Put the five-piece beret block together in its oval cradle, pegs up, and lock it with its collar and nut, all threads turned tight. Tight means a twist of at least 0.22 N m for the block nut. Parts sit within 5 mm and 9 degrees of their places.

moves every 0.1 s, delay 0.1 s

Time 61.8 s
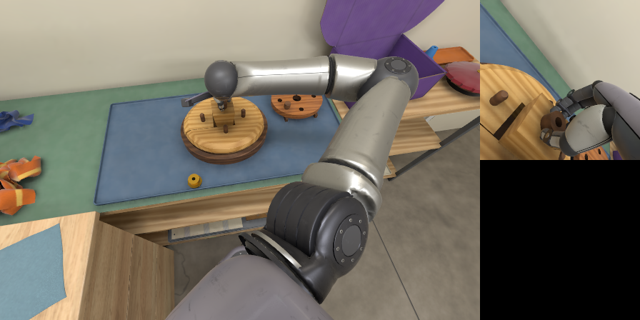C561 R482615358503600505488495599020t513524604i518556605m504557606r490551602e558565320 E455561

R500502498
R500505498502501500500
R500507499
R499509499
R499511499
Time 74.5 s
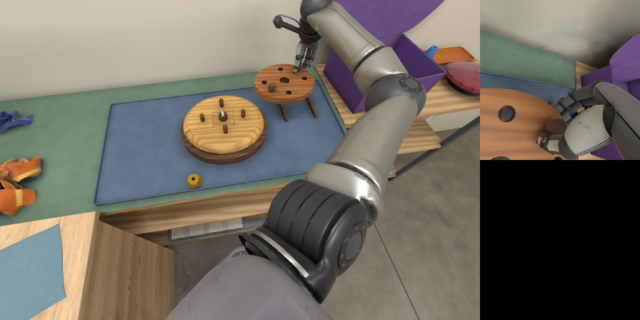C561 R540613394484595474550530581030t514518604i517560605m503561605r489557602e564570316 E455561

R433492466t499519495m501494498r501496499
R433494465499500501500
R433494466
R436495467
R440497469499500501500
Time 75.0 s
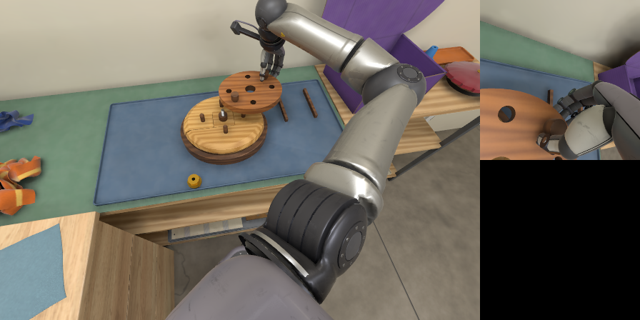C561 R513610381484595475551530581030t513518604i517560605m503561605r490557602e561565318 E455561

R451503474
R467510482
R483513490
R494510496
hold
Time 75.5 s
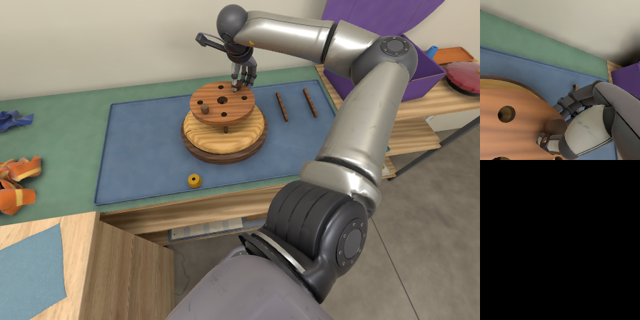C561 R495612372484595475551530580030t513518604i517560605m503561605r490557602e553557322 E455561

Rt498519495
hold
R500499498499500501500
hold
hold
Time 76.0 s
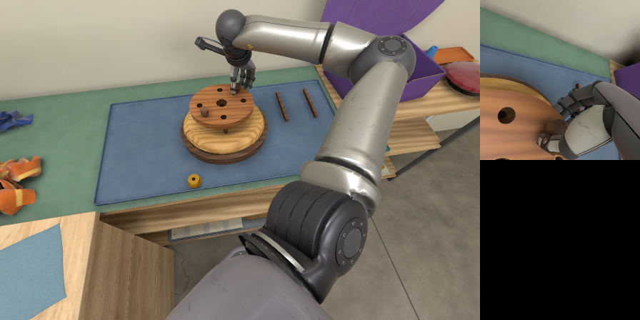C561 R494613371484595474551531580030t512517604i517560605m503561605r490558602e553557322 E455561

R500500499
R500502499
R500505500
R500506500500500501500
R500506499
